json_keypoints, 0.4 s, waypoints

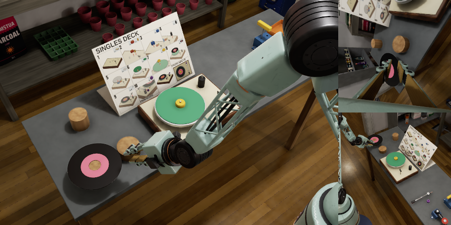R 624 513 153, 67 26 -70, -67 -20 -71, 25. Camera 0 806 1207, 52 -38 -76, -58 -81 1
{"arm": {"points": [543.7, 481.3, 236.6, 638.6, 517.5, 168.8, 608.6, 508.5, 136.8]}}

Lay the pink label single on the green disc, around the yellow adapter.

{"arm": {"points": [508.4, 548.2, 201.2, 606.7, 589.5, 141.9, 580.4, 578.6, 107.5]}}
